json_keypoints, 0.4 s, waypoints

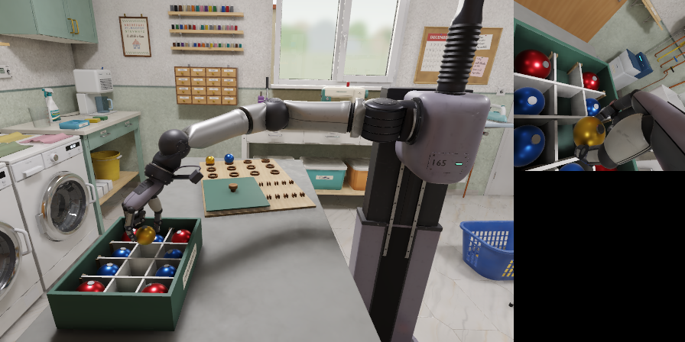R 358 -686 978, 1 2 -100, 80 -59 0, 24, tips 12 14 105, 12 65 106, 5 37 57, -8 35 51. Base. Camera 849 -371 1315, -93 -14 -34, -15 99 2
{"arm": {"points": [356.5, -687.9, 1097.8, 339.8, -672.5, 977.9, 375.3, -698.8, 977.7], "thumb": [12.1, 14.0, 104.8], "index": [12.3, 64.5, 105.7], "middle": [5.4, 37.2, 57.2], "ring": [-8.3, 34.6, 51.2]}, "base": [0.0, 0.0, 0.000]}

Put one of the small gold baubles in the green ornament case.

{"arm": {"points": [357.3, -688.7, 1053.8, 346.7, -678.0, 933.9, 369.9, -695.2, 933.8], "thumb": [11.6, 17.9, 104.2], "index": [12.7, 60.0, 105.4], "middle": [5.4, 36.2, 58.0], "ring": [-8.2, 34.6, 51.2]}, "base": [0.0, -0.6, -0.001]}
